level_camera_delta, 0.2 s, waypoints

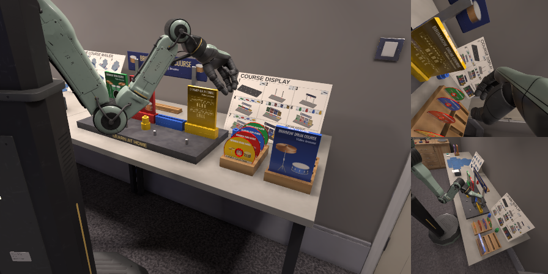R 90 222 917, 52 81 -26, 55 -9 83, 30, tips 19 32 149, 31 81 150, 9 81 149, -14 48 80. Base. Camera 485, 2 41 91, 100 -4 0

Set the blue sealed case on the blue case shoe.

R548506460499498504500t500500500i500500500r500500500 B500500500
